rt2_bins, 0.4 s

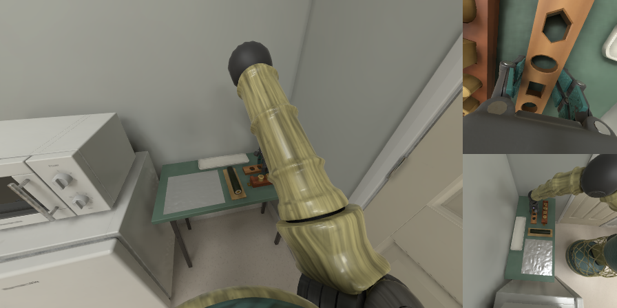R 672 -609 742, 0 0 -100, 96 -29 0, 58. Head -31 35. Camera 126 -46 1376, 70 -42 -58, -51 -86 0

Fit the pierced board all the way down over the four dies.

0 128 128 134 128 128 128 145 128 128
